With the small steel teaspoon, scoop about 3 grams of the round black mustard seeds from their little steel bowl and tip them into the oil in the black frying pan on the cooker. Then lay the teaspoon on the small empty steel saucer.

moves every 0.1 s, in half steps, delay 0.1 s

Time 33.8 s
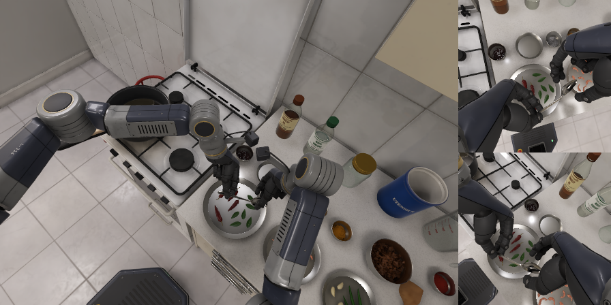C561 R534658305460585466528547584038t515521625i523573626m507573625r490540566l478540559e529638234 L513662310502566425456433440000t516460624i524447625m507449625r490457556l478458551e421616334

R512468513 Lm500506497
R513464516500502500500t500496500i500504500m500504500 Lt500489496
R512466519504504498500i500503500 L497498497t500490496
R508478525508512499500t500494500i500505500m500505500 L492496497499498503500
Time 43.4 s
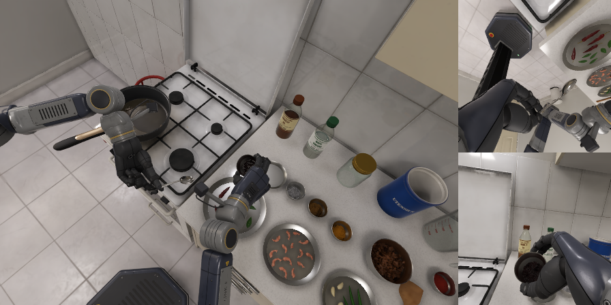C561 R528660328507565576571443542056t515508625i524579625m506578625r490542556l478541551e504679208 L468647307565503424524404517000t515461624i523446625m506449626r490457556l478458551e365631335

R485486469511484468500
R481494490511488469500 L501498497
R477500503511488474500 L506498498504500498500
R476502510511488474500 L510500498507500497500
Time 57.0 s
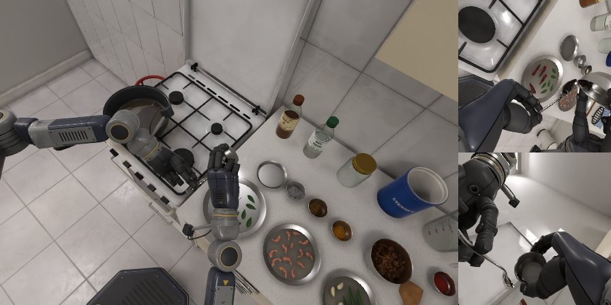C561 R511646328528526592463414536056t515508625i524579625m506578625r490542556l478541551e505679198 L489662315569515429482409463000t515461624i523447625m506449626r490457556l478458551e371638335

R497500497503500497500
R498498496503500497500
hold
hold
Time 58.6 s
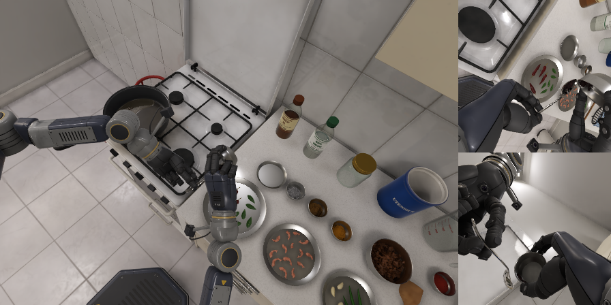C561 R510646327530519594456415531056t515508625i524579625m506578625r490542556l478541551e497683199 L490662315569515429482409463000t515461624i523447625m506449626r490457556l478458551e371638335

hold
hold
R498498496
hold
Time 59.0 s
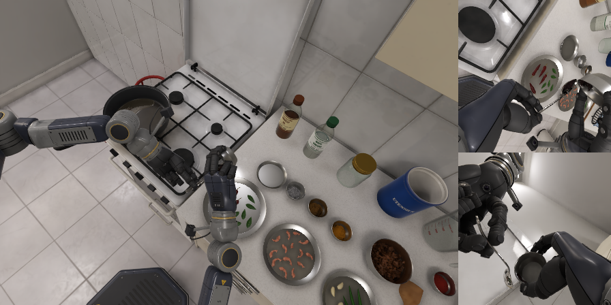C561 R510646327530517594455416529056t515508625i524579625m506578625r490542556l478541551e496684200 L489662315569515429482409463000t515461624i523447625m506449626r490457556l478458551e371638335

hold
R498498496503500497500 Lm500506497
R497500497504500494500
hold
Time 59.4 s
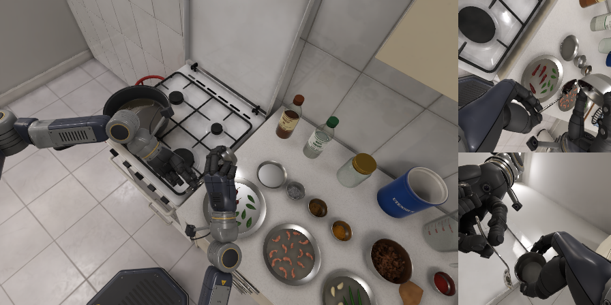C561 R510646327530515594454416528056t515508625i524579625m506578625r490542556l478541551e494684200 L489662315569515429482409463000t515461624i523447625m506449626r490457556l478458551e371638335

R498498496
hold
hold
hold
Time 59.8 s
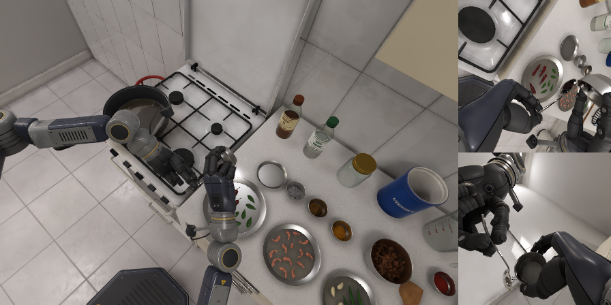C561 R510646327531515594453416528056t515508625i524579625m506578625r490542556l478541551e494684200 L489662315569515429482409463000t515461624i523447625m507449625r490457556l478458551e371638335

hold
hold
hold
hold
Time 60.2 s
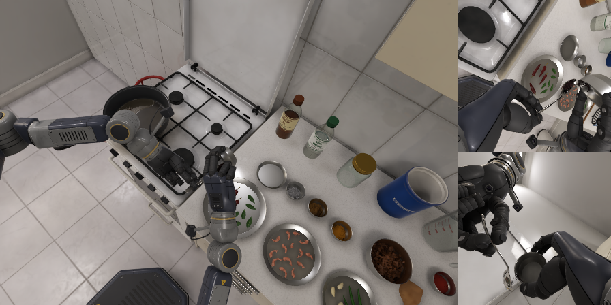C561 R510646327530515594453416528056t515508625i524579625m506578625r490542556l478541551e494684200 L489662315569515429482409463000t515461624i523447625m507449625r490457556l478458551e371638335

hold
hold
R503496501493500509500
R506494504485500521500
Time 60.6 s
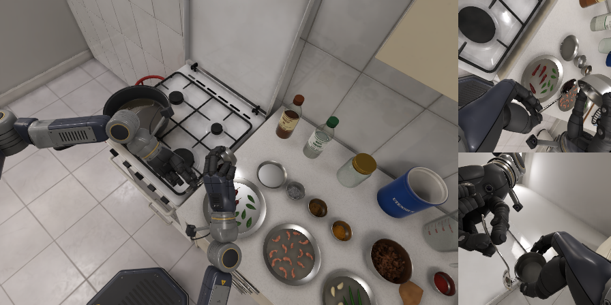C561 R510646327530516594454416529056t515508625i524579625m506578625r490542556l478541551e496684200 L489662315569515429482409463000t515461624i523447625m507449625r490457556l478458551e371638335

R510494503484500524500
R509496501485500521500
R506498500490502513500
hold
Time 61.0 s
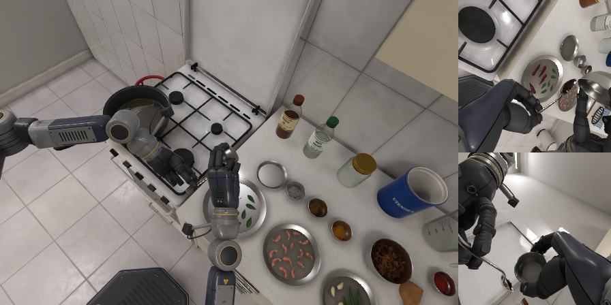C561 R511646328527530592467413538056t515508625i524579625m506578625r490542556l478541551e509677198 L490662315569515429482409463000t515461624i523447625m507449625r490457556l478458551e371638335

hold
hold
hold
hold
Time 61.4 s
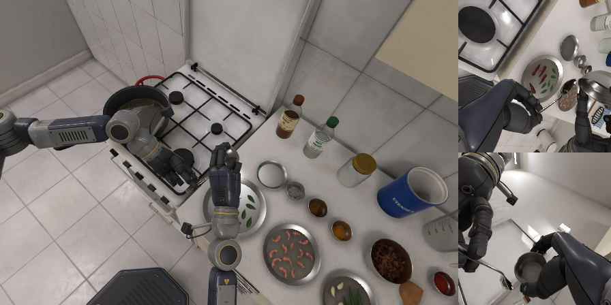C561 R511646328527532591469414539056t515508625i524579625m506578625r490542556l478541551e511676198 L489662315569515429482409463000t515461624i523447625m507449625r490457556l478458551e371638335

R499500498
hold
hold
hold
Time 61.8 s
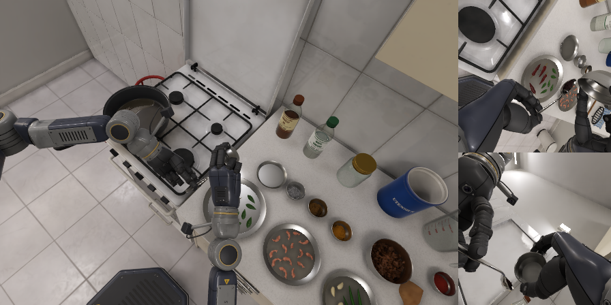C561 R512646328527532591469414539056t515508625i524579625m506578625r490542556l478541551e510676198 L490662315569515429482409463000t515461624i523447625m507449625r490457556l478458551e371638335

hold
R498500496
R498498496499500503500
R503496497496500506500
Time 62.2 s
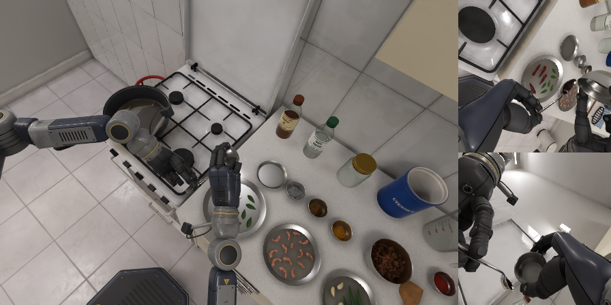C561 R511646328527532591469414539056t515508625i524579625m506578625r490542556l478541551e511676198 L489662315569515429482409463000t515461624i523447625m507449625r490457556l478458551e371638335

R508496499492500512500
R513496499488500518500
R516494498483500522500
R518494497481500527500e585404498
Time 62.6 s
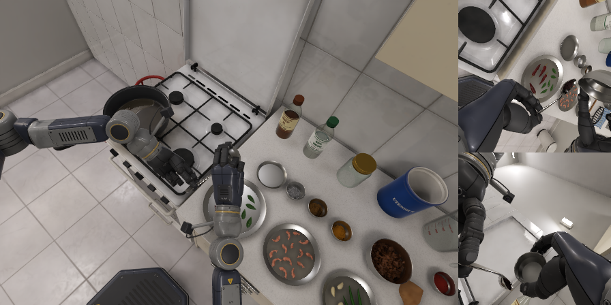C561 R513646328522541588479414546056t515508625i524579625m506578625r490542556l478541551e524665197 L489662315569515429482409463000t515461624i523447625m507449625r490457556l478458551e371638335

R520494496480500530500e576398501 L497498499
R521494498480500530500e561402505 L492498501
R518496497482502529500e543416506 L485500506500498500500
R517500495484506528500e528438504 L477500514500496500500
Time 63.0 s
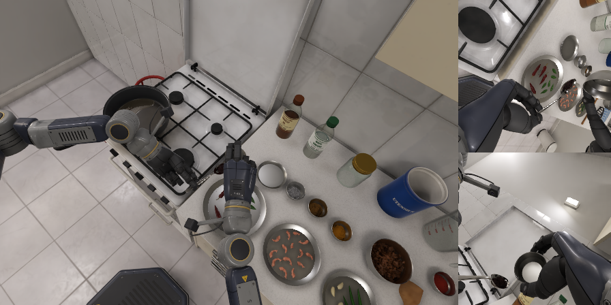C561 R518645328511558581498419559056t515508625i524579625m506578625r490542556l478541551e537644197 L489662316569515429482409463000t515461624i523447625m507449625r490457556l478458551e370638334

R519506492490512528500e511474500 L467500520500496500500
R515512489494516528500e497510497 L460502525500494500500
R514516486499520529500e486532497 L453502532500492500500e459500484
R514518486501522528500e481542497 L443502541502492499500e450500479
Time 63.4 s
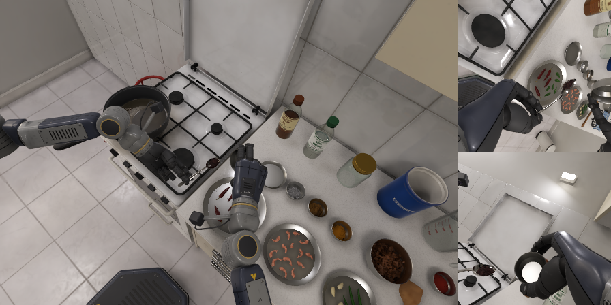C561 R521648326504565575521426563056t515508625i524579625m506578625r490542556l478541551e537644196 L481663321572515433484409462000t515461624i523447625m507449625r490457556l478458551e361639331

R514518486500522526500e478544498 L438504543502492499500e450506473
R514518486498522527500 L438504543500492500500e451508470
R515518485499524529500 L436502545500490500500e456506471
R515518485501524528500 L435504546500490500500e457506468
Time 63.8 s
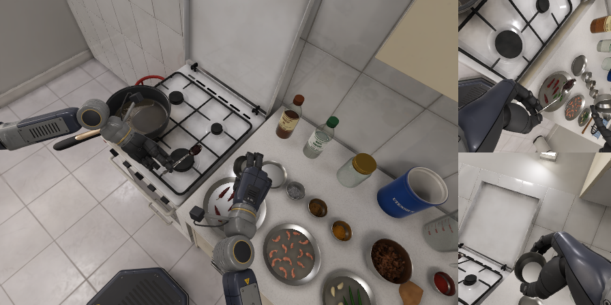C561 R524652324503566575544432559056t515508625i524579625m506578625r490542556l478541551e534651196 L470664330576516437486409461000t515461624i523447625m507449625r490457556l478458551e352640326

R513520490501522528500 L435504546502490499500e461506468
R512522497501522528500 L438504545502490499500e466504471
R511526515499522529500 L438504543500490500500e472504473
R508528536497520529500 L435504546500490500500e472502473
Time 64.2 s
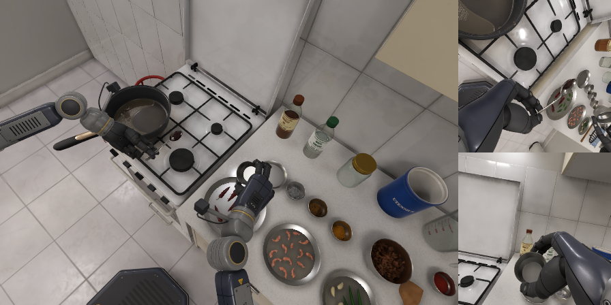C561 R528657322502567574568445548056t515508625i524579625m506578625r490542556l478541551e528659197 L455665341581516443489409460000t515461624i523447625m507449625r490457556l478458551e343641319

R507532553495518530500 L435504546502490499500e474502474
R506534567494518528500 L436504545502490499500e480502478
R504534574494518528500 L438502545500492500500e484500481
R504534574495520530500 L436502544500490500500e485498485
